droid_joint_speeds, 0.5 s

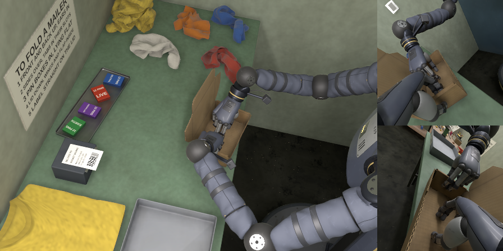R joints 33 20 -33 90 58 -79 -41, 526 -73 18, 0 0 -100, 27 96 0, 33, tips 15 23 124, 24 72 126, 6 71 125, -10 40 66, -22 39 60. L joints 48 28 -53 80 90 -72 -61, 527 59 43, -1 -14 -99, 8 99 -14, 15, tips 15 -34 123, 23 -63 125, 6 -63 124, -10 -41 61, -21 -40 55. Torso joints 690. Base. Camera 397 848 1246, 17 -58 -80, -92 -38 7

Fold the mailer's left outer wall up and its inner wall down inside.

[0.00, 0.00, 0.00, 0.00, 0.00, 0.00, 0.00, 0.59, 0.000, -0.003, -0.002, 0.000, 0.000, 0.000, -0.001, 0.003, -0.001, 0.000, 0.000, 0.000, 0.000, 0.000, 0.000, -0.06, 0.00, 0.08, -0.07, 0.14, 0.00, -0.18, 1.00, 0.000, -0.014, -0.004, -0.002, 0.010, -0.001, -0.001, 0.009, -0.002, 0.000, -0.002, -0.004, -0.001, -0.002, -0.002, 0.000, 0.000, 0.000, 0.000]
